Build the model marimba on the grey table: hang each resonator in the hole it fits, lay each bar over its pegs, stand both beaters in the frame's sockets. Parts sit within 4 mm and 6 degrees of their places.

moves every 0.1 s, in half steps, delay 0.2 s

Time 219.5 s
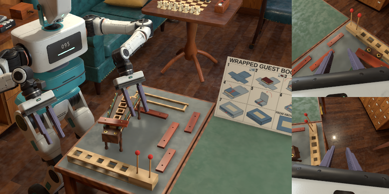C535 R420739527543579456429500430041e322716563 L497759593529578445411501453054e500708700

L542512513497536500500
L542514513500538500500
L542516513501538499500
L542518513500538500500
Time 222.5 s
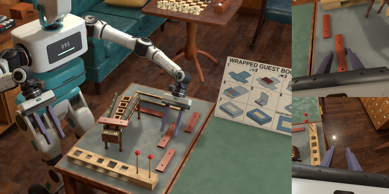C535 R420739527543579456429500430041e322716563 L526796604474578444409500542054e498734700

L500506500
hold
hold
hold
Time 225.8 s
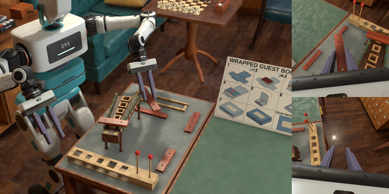C535 R420739527543579456429500430041e322716563 L504755618527578444410500457033e505708727

L466488526501462501500e493472456
L463488526501462501500
L462488525500460500500
L463488526500460500500
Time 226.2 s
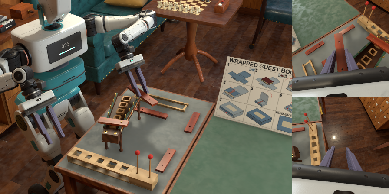C535 R420739527543579456429500430041e322716563 L497753622540578452423500436033e504705722

L463488526501462501500
L463488526500462500500e478464443
L463494526500462500500e471452445
L465500525500464500500e469454448
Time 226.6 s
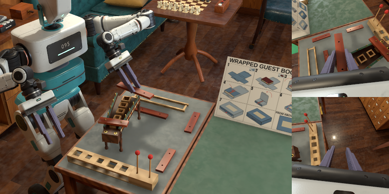C535 R420739527543579456429500430041e322716563 L489750628552578466445500417033e501700710

L467518522501470501500e470462455
L474534520501474501500e474474461
L484540512500482500500e480482471
L493536505e486484485
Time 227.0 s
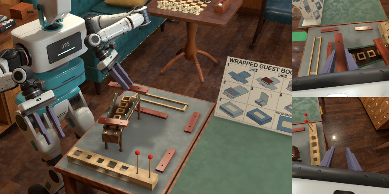C535 R420739527543579456429500430041e322716563 L482751634560578480469500405033e495690699

L496522502e494492495
L499508501500500503500e499498499
hold
hold
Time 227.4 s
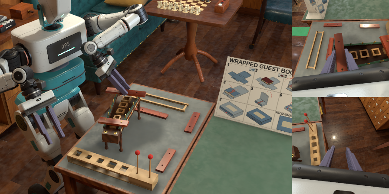C535 R420739527543579456429500430041e322716563 L479758635561578485476500403033e492687694

hold
L501502499
L501504499499500499500
L501508499
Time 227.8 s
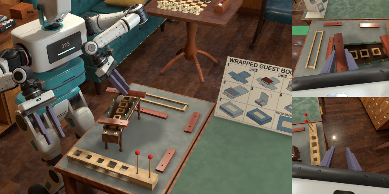C535 R420739527543579456429500430041e322716563 L479759635560578486477500403033e492687695

L500510500
L500510500
L500510500
L500510500
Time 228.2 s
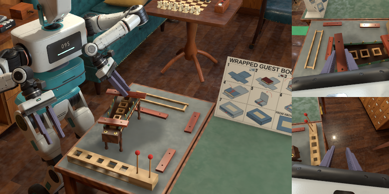C535 R420739527543579456429500430041e322716563 L480760635561578485477500403033e492688694

L500508500
L500508500
L500510500
L500510500
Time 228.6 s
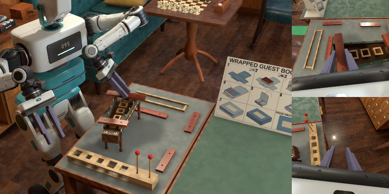C535 R420739527543579456429500430041e322716563 L480762635561578485477500403033e492689694

L500508500
hold
L500502500
hold
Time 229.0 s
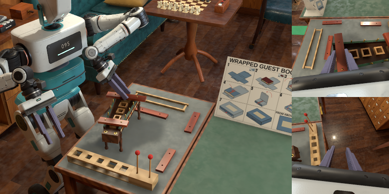C535 R420739527543579456429500430041e322716563 L480764635561578485477500403033e493690693

hold
L500502500500500500510
L500502500500500500506
hold
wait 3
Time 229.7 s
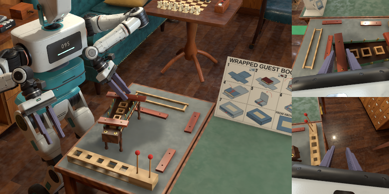C535 R420739527543579456429500430041e322716563 L480765635561578485477500403043e493691693

hold
hold
R505490510500498500512 L500482500
R513484522 L504466504
R528488546500496500500 L525454517500504500500
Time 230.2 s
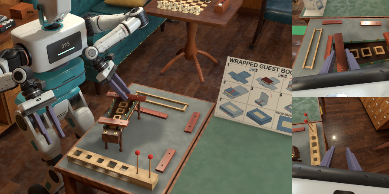C535 R420739527543579456429500430041e322716563 L480764635561578485477500403039e493691693

R542502570500494500500 L552450532500508500500
R552510583500494500500 L572456545500512500500
R555514589500494500500 L580466552500514500500
R556516590500494500500 L584474556500514500500
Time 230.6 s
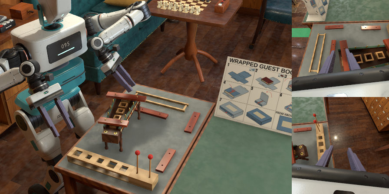C535 R427738539545579458432500427053e327715561 L487754640560578482473499404039e495687703

R555516592501492501500 L587478556501514501500e509518631
R554516590501492501500 L588480557503514500500e498522626
R554516590500492500500e581496497 L587478556501514499500e489528618
R554516590500492500500e582494501 L586480557500514500500
